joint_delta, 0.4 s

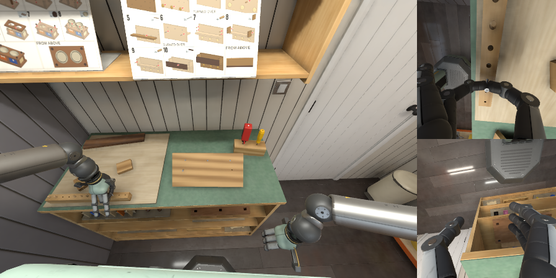R joints 53 66 -102 128 -59 -38 52, 258 -279 899, -1 0 -100, 0 100 0, 84, tips 0 -52 145, 23 49 146, 0 50 147, -23 50 147. L joints 81 71 -117 93 -57 -4 -64, 416 485 923, -3 0 -100, 100 8 -3, 0, tips 0 10 129, 23 -95 135, 0 -6 130, -23 -93 137. Torso joints 917. Base. Head 2 47. Camera 134 4 1643, 68 3 -73, 4 -100 0

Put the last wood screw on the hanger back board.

R500500500500500500500501t500500500i500500500m500499500r500500500 L502502501501498500500500t500498499i500502502m500503498r500499499 B500500500 E499500
